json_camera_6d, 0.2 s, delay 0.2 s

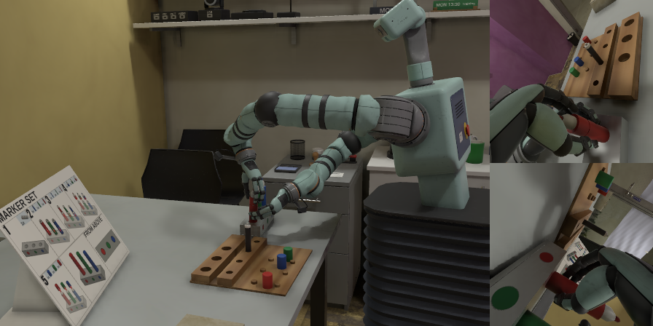R 29 156 1646, -91 32 27, -20 24 -95, 20, tips 13 22 104, 20 54 106, 5 54 106. L 24 107 1636, 3 97 24, -53 -19 83, 38, tips 13 -13 104, 20 -64 105, 6 -65 105. Base. Camera 610, -3 -97 -24
{"right": {"position": [0.029, 0.156, 1.646], "rotation": [0.365, 0.918, 0.154, -0.197, 0.238, -0.951], "gripper": 0.020, "thumb": [0.013, 0.022, 0.104], "index": [0.020, 0.054, 0.106], "middle": [0.005, 0.054, 0.106]}, "left": {"position": [0.024, 0.107, 1.636], "rotation": [-0.846, 0.148, -0.512, -0.533, -0.188, 0.825], "gripper": 0.038, "thumb": [0.013, -0.013, 0.104], "index": [0.020, -0.064, 0.105], "middle": [0.006, -0.065, 0.105]}, "base": [0.000, 0.000, 0.000]}

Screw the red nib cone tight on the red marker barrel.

{"right": {"position": [0.029, 0.156, 1.646], "rotation": [0.364, 0.919, 0.154, -0.197, 0.238, -0.951], "gripper": 0.005, "thumb": [0.015, 0.036, 0.100], "index": [0.018, 0.045, 0.103], "middle": [0.005, 0.047, 0.103]}, "left": {"position": [0.024, 0.108, 1.636], "rotation": [-0.194, 0.238, -0.952, -0.981, -0.023, 0.194], "gripper": 0.039, "thumb": [0.013, -0.013, 0.104], "index": [0.020, -0.064, 0.105], "middle": [0.005, -0.064, 0.105]}, "base": [0.000, 0.000, 0.000]}
